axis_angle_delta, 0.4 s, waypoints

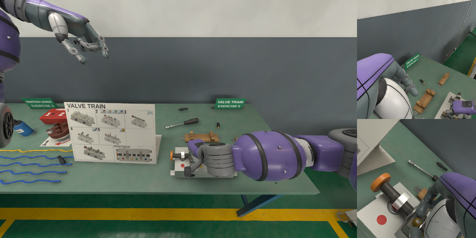R 378 -61 109, 5 1 -100, 97 25 5, 10, tips 17 28 107, 18 63 109, 7 44 67, -11 42 58. L 461 223 488, -40 -49 -77, -77 64 0, 25, tips 15 -19 125, 15 -75 125, 6 -43 74, -10 -40 66. Base. Head 0 42. Camera 116 0 576, 74 0 -67, 0 -100 0

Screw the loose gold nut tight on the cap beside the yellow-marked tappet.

right position: 0.0 0.2 0.0; rotation: 0.00 0.01 1.00 43.9; gripper: 1.0; thumb: 0.1 0.2 0.0; index: -0.1 0.1 -0.1; middle: 0.0 0.0 0.8; ring: 0.1 -0.1 0.8
left position: 0.0 0.0 0.0; gripper: 2.5; thumb: 0.0 0.0 0.0; index: 0.0 0.0 0.0; middle: 0.0 0.0 0.0; ring: 0.0 0.0 0.0
base: 0.0 0.0 0.0
head: -0.1 -0.1
